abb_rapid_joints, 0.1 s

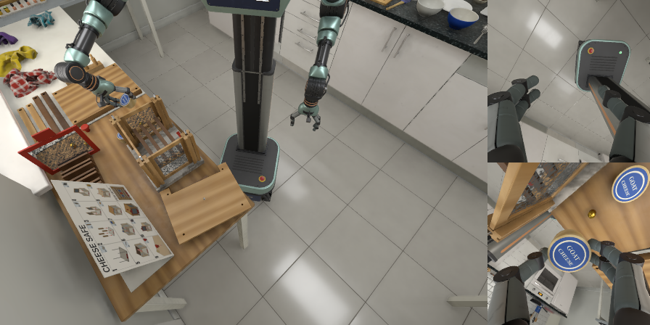R joints -15 58 84 73 -98 64, 255 -502 993, -40 27 -88, 24 -89 -39, 56, tips 0 -37 145, 12 36 146, -12 36 146. L joints -48 12 108 9 -59 94, 111 288 830, 0 0 -100, 0 -100 0, 90, tips 0 54 145, 12 -53 147, -12 -53 147. Torso joints 934. Base. Camera 895 171 1734, -50 -12 -86, -20 98 -2
T_ROB_R: MoveAbsJ [-14.5,57.9,83.7,72.8,-97.8,64.2], vmax, fine, tool0;
T_ROB_R: g_MoveTo 55.6;
T_ROB_R: Set_thumb [0.0,-36.7,145.2];
T_ROB_R: Set_index [11.5,35.9,146.5];
T_ROB_R: Set_middle [-11.5,36.1,146.3];
T_ROB_L: MoveAbsJ [-48.3,11.6,107.7,8.8,-59.0,94.2], vmax, fine, tool0;
T_ROB_L: g_MoveTo 90.1;
T_ROB_L: Set_thumb [0.0,54.2,145.3];
T_ROB_L: Set_index [11.5,-53.0,147.0];
T_ROB_L: Set_middle [-11.5,-53.0,147.0];
Set_torso [933.6];
Set_base [0.0,0.0,0.0];

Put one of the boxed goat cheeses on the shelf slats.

T_ROB_R: MoveAbsJ [-11.2,58.4,92.0,71.8,-106.1,75.6], vmax, fine, tool0;
T_ROB_R: g_MoveTo 40.6;
T_ROB_R: Set_thumb [0.0,-27.3,143.5];
T_ROB_R: Set_index [11.5,28.0,145.5];
T_ROB_R: Set_middle [-11.5,28.1,145.3];
T_ROB_L: MoveAbsJ [-48.3,11.6,107.7,8.9,-59.0,94.2], vmax, fine, tool0;
T_ROB_L: g_MoveTo 90.0;
T_ROB_L: Set_thumb [0.0,54.1,146.1];
T_ROB_L: Set_index [11.5,-53.3,146.9];
T_ROB_L: Set_middle [-11.5,-53.3,146.9];
